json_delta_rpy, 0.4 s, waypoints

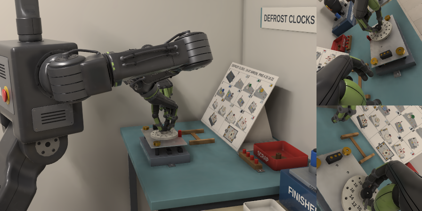R 456 3 106, 1 0 -100, 100 2 1, 14, tips 9 32 124, 24 61 125, 5 61 125, -10 42 56, -22 41 51. L 568 193 130, 1 0 -100, 9 100 0, 47, tips 15 -16 124, 23 -78 126, 6 -78 125, -10 -41 66, -22 -39 60. Base. Camera -305 -1091 514, 54 80 -24, 82 -57 -3

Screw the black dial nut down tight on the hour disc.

{"right": {"position": {"x": 1.7, "y": -0.8, "z": 0.8}, "rotation": {"roll": 0.2, "pitch": -0.4, "yaw": -16.7}, "grip": 0.00, "thumb": {"thumb_x": 12.9, "thumb_y": 33.0, "thumb_z": -14.1}, "index": {"index_x": -2.9, "index_y": -14.0, "index_z": -5.3}, "middle": {"middle_x": 1.0, "middle_y": -15.0, "middle_z": -7.0}, "ring": {"ring_x": -0.1, "ring_y": 0.6, "ring_z": -0.7}, "little": {"little_x": 0.4, "little_y": 0.0, "little_z": 0.0}}, "left": {"position": {"x": -0.1, "y": -0.2, "z": 0.1}, "grip": 0.50, "thumb": {"thumb_x": 0.1, "thumb_y": 0.0, "thumb_z": 0.0}, "index": {"index_x": 0.1, "index_y": -0.4, "index_z": 0.0}, "middle": {"middle_x": 0.0, "middle_y": -0.1, "middle_z": 0.0}, "ring": {"ring_x": -0.2, "ring_y": 0.0, "ring_z": -0.5}, "little": {"little_x": 0.2, "little_y": 0.0, "little_z": 0.1}}}
